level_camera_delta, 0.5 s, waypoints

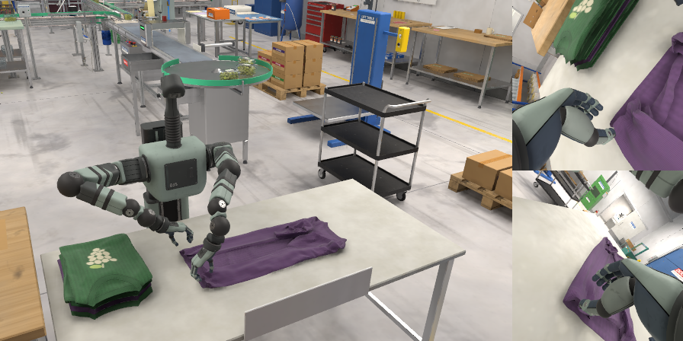R -272 1060 1549, 22 97 9, 88 -24 42, 37, tips 13 14 104, 17 64 106, 4 64 105, -10 64 102. L -163 1060 1349, 19 98 9, 89 -21 41, 36, tips 13 -15 104, 18 -64 105, 3 -64 105, -10 -64 102. Base. Camera 1925, 1 43 90, 100 -2 0

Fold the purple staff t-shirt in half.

R500550498504500493500t500500500i500499500m500500500r500500500 L504551501502500496499t500501500i500500500m500499500r500500500 B500500500
